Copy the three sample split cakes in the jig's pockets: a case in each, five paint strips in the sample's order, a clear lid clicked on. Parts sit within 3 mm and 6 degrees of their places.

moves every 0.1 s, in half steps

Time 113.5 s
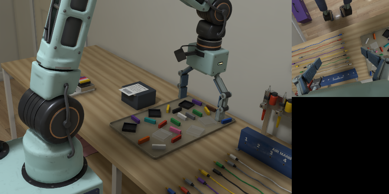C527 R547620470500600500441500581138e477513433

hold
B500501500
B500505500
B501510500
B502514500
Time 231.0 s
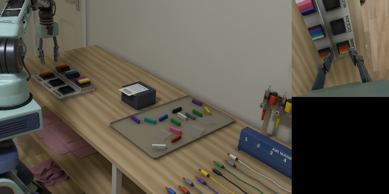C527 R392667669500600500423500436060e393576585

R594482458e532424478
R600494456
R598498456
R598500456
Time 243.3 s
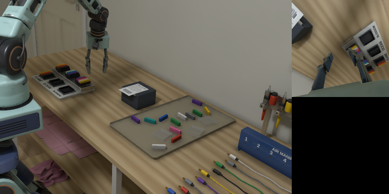C527 R456665638495598518403500474060e424543565

R610502482512526502500
R608500482512528502500
R608500480512528502500
R606500482512528500500
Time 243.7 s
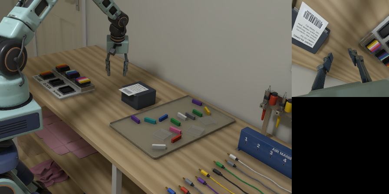C527 R477665634497597526400499492060e437544560

R608500480512528500500
R606500482512528498500e542514484
R610502480514528498500e542516486
R608502482514528498500e544518484
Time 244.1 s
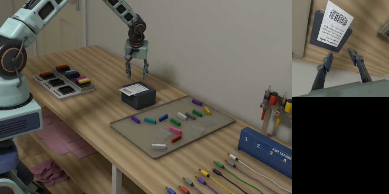C527 R504665629505593536401500516060e447547556

R608500482512528496500e544520482
R608500482512528496500e542524482
R606500482512528496500
R608500482512528494500
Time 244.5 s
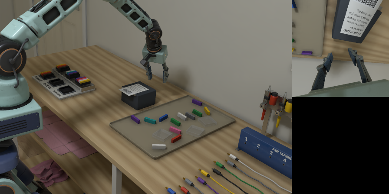C527 R527665625516590542407500537060e457553553

R610502482510526494500
R608502482510524494500
R608500482510524494500
R608502484510524494500
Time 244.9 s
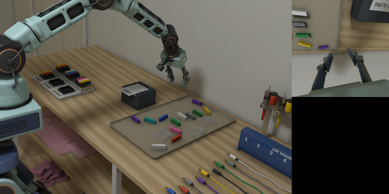C527 R552666620527586544415500553060e465562551

R604514486510522494500
R598530486508522492500
R572542490506518492500
R544548494506512494500
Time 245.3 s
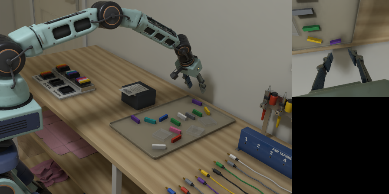C527 R570673617537582543424500565060e473578550

R524542498504508496500
R510528500502506498500
R502512500
R500504500
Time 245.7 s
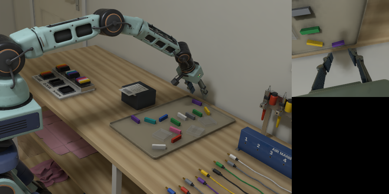C527 R572678617539581543426500568060e474584550

hold
hold
R500514500
R500528500
R500532500
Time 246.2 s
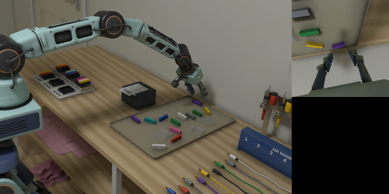C527 R572681617539581543426500568060e475587550

R500524500
R500514500
R500508500
R500506500
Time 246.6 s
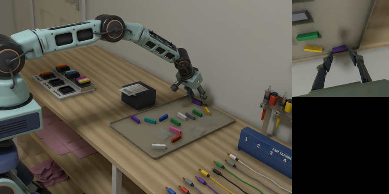C527 R572685617539581543426500568060e475589550

R500504500
hold
R498500500500500498486
hold
